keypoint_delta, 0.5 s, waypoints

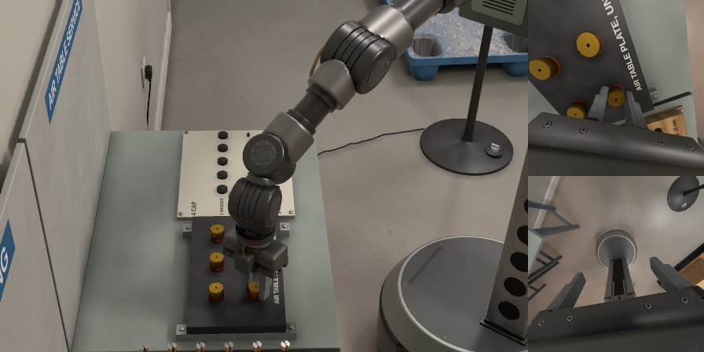R 426 851 1985, 0 100 0, 60 0 80, 110. L -9 1172 1123, 0 100 0, 82 0 -58, 28. Camera 2088, 0 63 78, 100 -1 0

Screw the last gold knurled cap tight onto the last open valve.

R500500500500500501500500501 L500500500454499492546499511
